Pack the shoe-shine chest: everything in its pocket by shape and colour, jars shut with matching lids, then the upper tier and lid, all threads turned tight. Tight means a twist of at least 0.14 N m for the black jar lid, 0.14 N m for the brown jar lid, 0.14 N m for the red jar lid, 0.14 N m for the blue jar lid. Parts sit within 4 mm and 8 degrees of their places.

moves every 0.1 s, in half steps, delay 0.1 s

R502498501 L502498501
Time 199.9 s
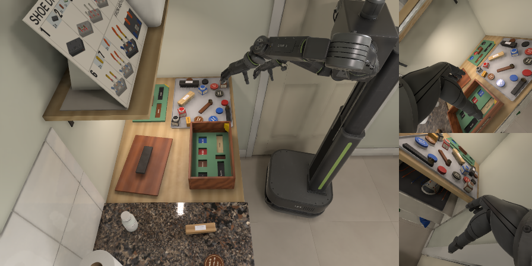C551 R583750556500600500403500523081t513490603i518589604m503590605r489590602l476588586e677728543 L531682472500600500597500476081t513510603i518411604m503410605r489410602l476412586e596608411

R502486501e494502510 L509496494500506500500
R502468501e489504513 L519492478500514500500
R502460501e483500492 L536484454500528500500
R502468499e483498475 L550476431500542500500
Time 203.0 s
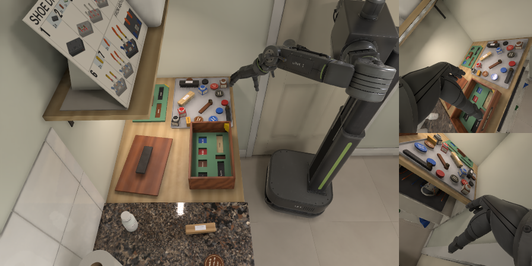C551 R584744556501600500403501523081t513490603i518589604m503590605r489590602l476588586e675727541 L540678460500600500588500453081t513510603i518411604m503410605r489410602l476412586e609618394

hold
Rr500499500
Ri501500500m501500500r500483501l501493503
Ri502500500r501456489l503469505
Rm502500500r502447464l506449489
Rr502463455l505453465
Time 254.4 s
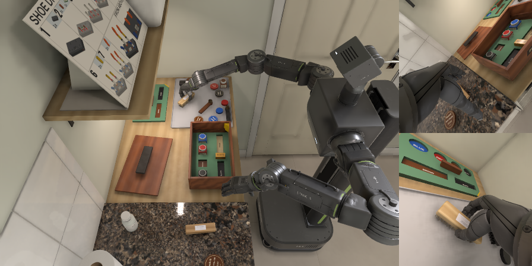C551 R473763533500600501422500562031t513517604i520560605m505561605r492533555l482533550e565704532 L528724368500600500597500474081t513510603i518411604m503410605r489410602l476412586e611664318

R502448501t502522494i499490498m500492497
R502408501i499489498m500491497r500500498l501500498
R504378501r500500498l500500498
R504362499r500500498
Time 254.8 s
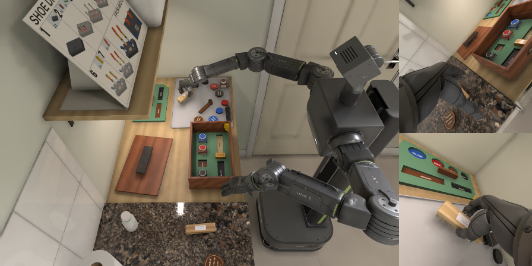C551 R472753533500600500422500562029t513519604i520561605m505561605r492533552l483533547e565701533 L528724368500600500597500474081t513510603i518411604m503410605r489410602l476412586e611664318

R505366497r500500498l500500498e499442496
R512396482500496500500e502450499
R522432465499492498500r500500498l500501498
R540466432499484496500e517472516
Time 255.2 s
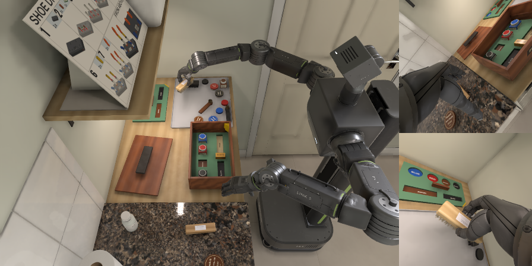C551 R473733531500600500421500562029t513519604i520560605m505561605r492533550l482533545e566692534 L528724368500600500597500474081t513510603i518411604m503410605r489410602l476412586e611664318

R555484403499476496500e522462519
R570494381499470496500r500501499l500501499e523450517
R577500368497468495500e518448508
R582502363496466493500e512448497
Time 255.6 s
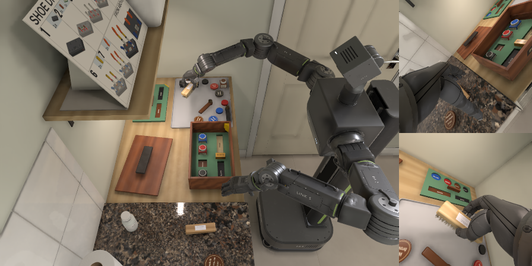C551 R482730515501600501414501550029t513519604i520560605m505561605r492534548l482534544e570685537 L528724368500600500597500474081t513510603i518411604m503410605r489410602l476412586e611664318

R582502361496466493500e503458489
R581500359496466493500r500501499l500500499e497466482
R581500359494466493500e492460471
R581500359494466493500e489462464
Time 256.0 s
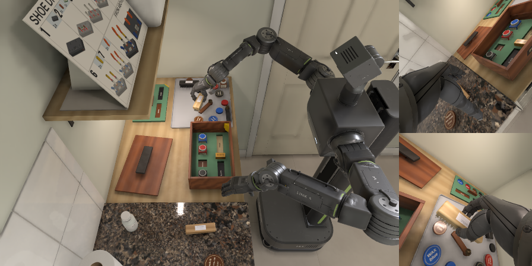C551 R495730492504600500406504533029t513519604i520560605m505561605r492535548l482535543e571678537 L528724368500600500597500474081t513510603i518411604m503410605r489410602l476412586e611664318

R582500361494466493500e483468459
R582500361494466493500r499501499e478478454
R579502366494466493500e475484451
R569506383495472495500
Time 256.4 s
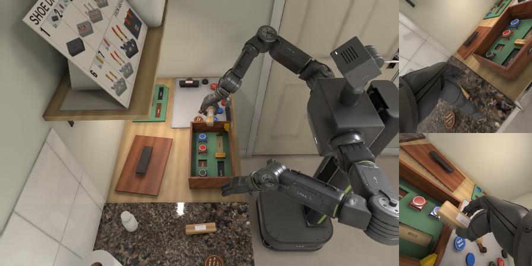C551 R508730469508600498401508514029t513519604i520560605m505561605r492535547l481535543e569672531 L528724367500600500597500474081t513510603i518411604m503410605r489410602l476412586e611664318

R556514407497478495500
R536540441497486497500
R519572470
R508604490
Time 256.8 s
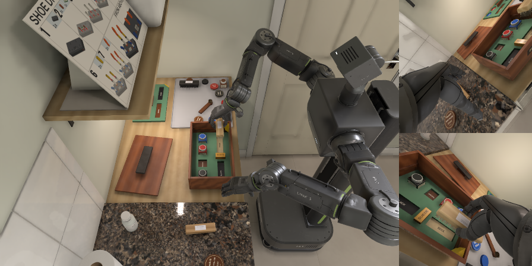C551 R516734454510599498401510502029t513519604i520560605m505561605r491536547l481535543e565671524 L528724367500600500597500474081t513510603i518411604m503410605r489410602l476412586e611664318

R504618499
R502606501
R503580503
R504546501
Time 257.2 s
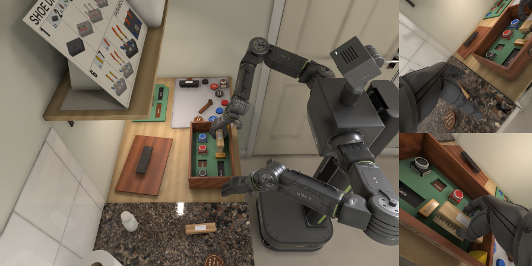C551 R516752453511599498401511501029t513519604i520560605m505561605r491536547l481535543e561681522 L528724367500600500597500474081t513510603i518411604m503410605r489410602l476412586e611664318

hold
hold
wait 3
R501498504
hold
